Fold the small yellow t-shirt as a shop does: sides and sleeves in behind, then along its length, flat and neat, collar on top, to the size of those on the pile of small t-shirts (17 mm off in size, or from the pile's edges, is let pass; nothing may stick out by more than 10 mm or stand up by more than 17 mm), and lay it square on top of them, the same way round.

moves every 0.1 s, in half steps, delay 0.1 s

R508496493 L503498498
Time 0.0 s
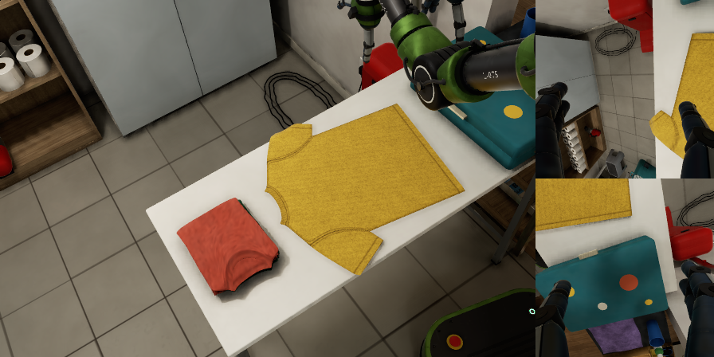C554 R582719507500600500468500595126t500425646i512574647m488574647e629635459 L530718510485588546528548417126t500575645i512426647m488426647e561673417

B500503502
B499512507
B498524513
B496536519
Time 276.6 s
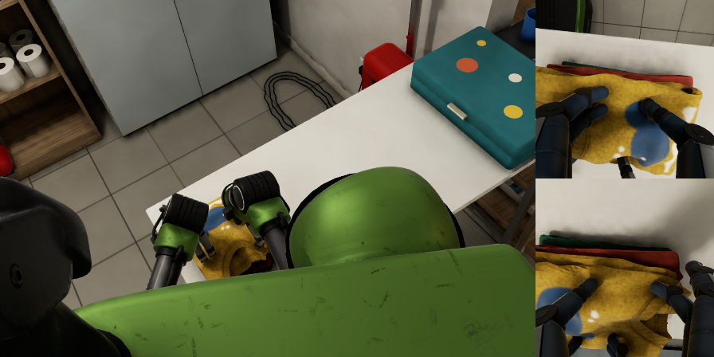C554 R458768402501600499569499428081t500460646i512578646m488538647e503716311 L429768395505600501448502586038t500528645i512473647m488473646e415709295

R506502501 Lt500500501
R508502502500498500500
R508502502
R509500504
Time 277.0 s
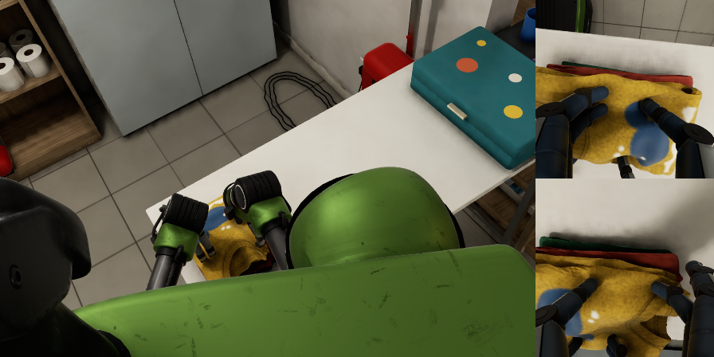C554 R459768403501600499569499428082t500459646i512578646m488539646e504716311 L429768395505600501448502586038t500528646i512473647m488473647e415709295

R509500504500498498500
R509500504 Lt500501500
R508500502
R506500501
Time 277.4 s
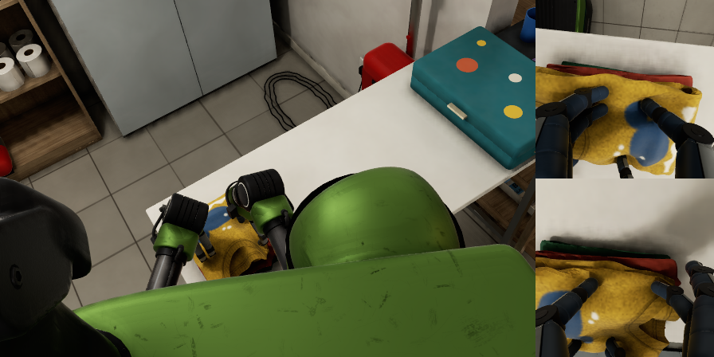C554 R460768404501600499570499429082t500459646i512578646m488539646e504716311 L429768395505600501448502586038t500528646i512473647m488473647e415709295

R504500501500498500500
hold
R502500498 Lt500501499
hold
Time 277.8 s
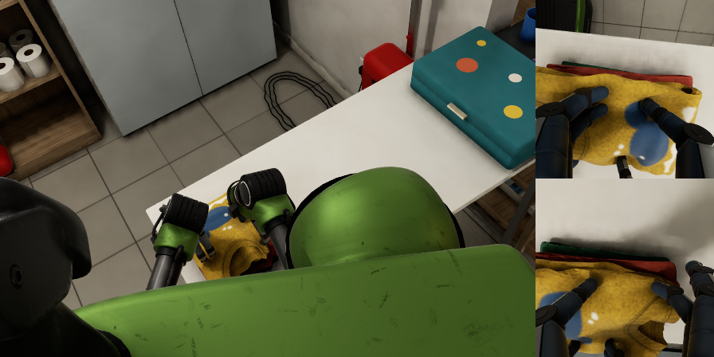C554 R461768404501600499571499429082t500459646i512578646m488539647e504716311 L429768395505600501448502586038t500528646i512473647m488473647e415709295

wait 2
Rt500501500
R502500500
R504500501500498500500 Lt500501501
R505500503500496500500
R506502501500494500500 Lt500500501
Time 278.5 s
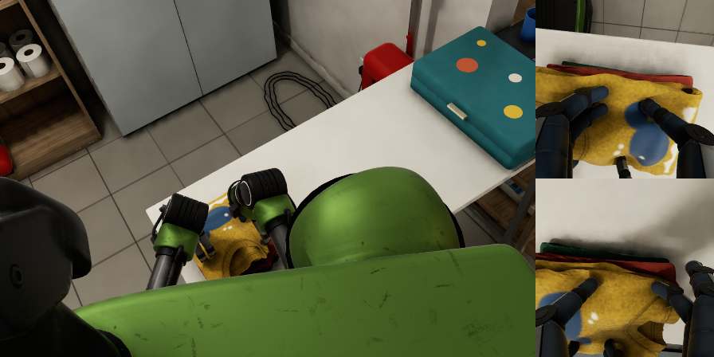C554 R461768404501600499571499430082t500459645i512578646m488539647e504716311 L429768395505600501448502586038t500528645i512473647m488473647e415709295

R504502501500494500500
R504500501500494500500
R505500503500494498500
R505500503500494498500
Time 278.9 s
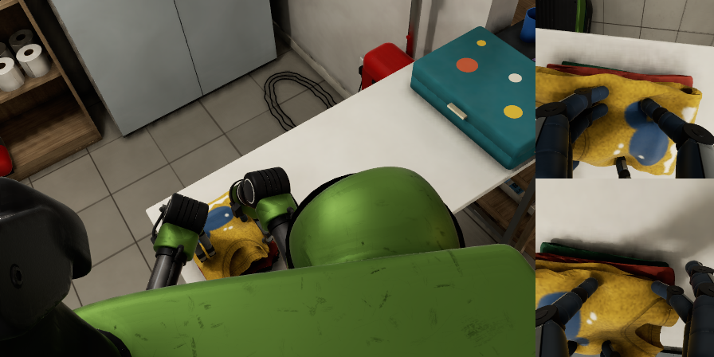C554 R462768404501600499574499432082t500459645i512578646m488539647e504716312 L429768395505600501448502586038t500528646i512473647m488473647e415709295

R506500501500494500500
R504500501500494500500
R504500501
hold
